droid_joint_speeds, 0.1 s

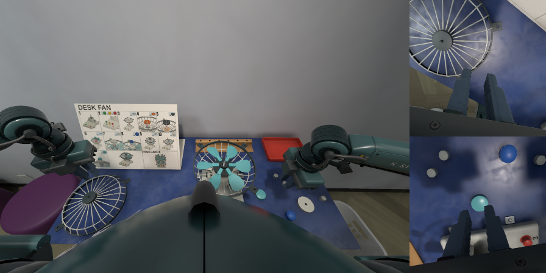R joints 76 76 -94 136 -106 79 -29, 301 -273 946, 0 1 -100, -100 0 0, 19. L joints 96 89 -105 130 -95 84 -120, 309 360 991, -1 1 -100, 33 -94 -1, 19. Torso joints 462. Base. Head 0 48. Camera 108 0 1388, 67 0 -74, 0 -100 0

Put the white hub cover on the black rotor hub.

[-0.38, 0.66, -0.21, -0.24, -0.28, -0.61, -0.76, 0.83, 0.00, 0.00, 0.00, 0.00, 0.00, 0.00, 0.00, 0.83, 0.000, 0.000, 0.000, 0.00, 0.00, 0.00]
